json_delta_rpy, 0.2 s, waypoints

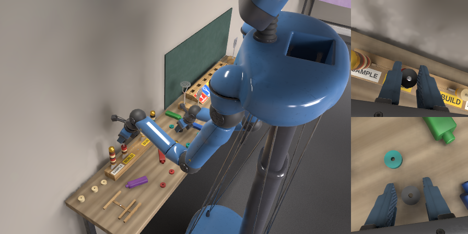R 424 -305 19, 44 -23 -87, -45 -89 0, 42. L 606 51 175, 49 -10 -87, -3 -100 10, 26. Base. Camera -54 1046 1296, 27 -72 -64, -93 -38 3

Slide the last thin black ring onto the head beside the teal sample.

{"right": {"position": {"x": 0.1, "y": 0.0, "z": 0.0}, "grip": 0.02}, "left": {"position": {"x": 0.0, "y": 0.0, "z": 0.1}, "grip": 0.01}, "base": {"forward": 0.1, "left": 0.1, "turn_left": 0.0}}
